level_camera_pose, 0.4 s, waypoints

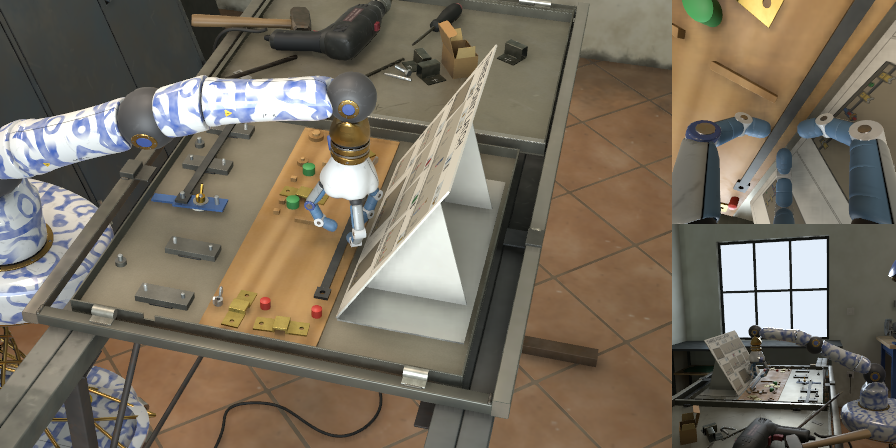R 32 1098 1419, -1 100 1, 97 1 -26, 33, tips 0 -25 133, 21 13 133, -21 12 133. Base. Camera 2024, 1 61 80, 100 -1 0
R508774605499600501597501474033t500500500i500500500m500500500 B500500500

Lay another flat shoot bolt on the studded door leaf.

R509779604500600499597500474033i500499500m500501500
